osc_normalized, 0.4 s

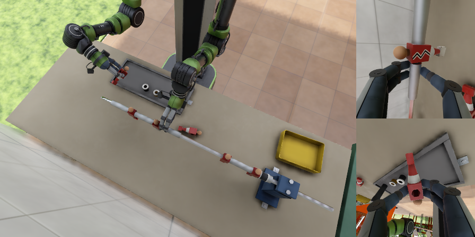R 492 -128 104, -25 44 -86, -54 -80 -25, 21, tips 0 -20 145, 12 18 147, -12 19 146. L 645 201 131, 88 0 -47, -47 0 -88, 17, tips 0 16 144, 12 -18 146, -12 -18 146. Base. Camera 838 361 889, -31 -16 -94, -45 89 -1

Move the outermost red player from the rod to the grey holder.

[-0.259, 0.210, -0.209, -0.444, -0.365, 0.366, 0.90, 0.000, 0.000, 0.000, 0.000, 0.000, 0.000, 0.000, 0.000, 0.000, -0.001, 0.002, 0.000, 0.000, 0.000, 0.000, 0.97, 0.000, 0.000, 0.000, 0.000, 0.000, 0.000, 0.000, 0.000, 0.000, 0.000, 0.000, 0.000]
